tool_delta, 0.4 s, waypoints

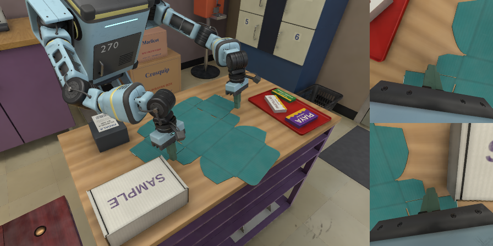R -42 579 534, 13 98 -11, -68 1 -73, 0. L 238 579 846, 13 98 -12, -68 0 -73, 0. Base. Camera 624, 0 63 78, 100 0 0

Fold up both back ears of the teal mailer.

R497495515500501500500 L499500516500500500500 B500500500
